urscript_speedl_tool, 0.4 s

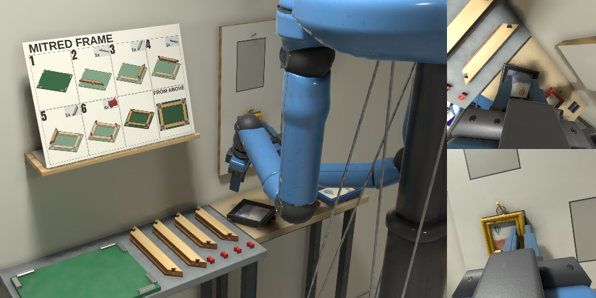R 134 703 1772, -53 -38 76, 82 0 57, 15. L 54 816 1606, -11 94 32, 36 -26 89, 36. Camera 946, 1 40 92, 100 -1 0

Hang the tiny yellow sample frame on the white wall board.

speedl(in_tool([-0.002, 0.000, -0.001, 0.00, 0.01, -0.01]), a=5) # right
rq_move(174) # right
speedl(in_tool([0.000, 0.000, 0.000, 0.00, 0.00, 0.00]), a=5) # left
rq_move(158) # left
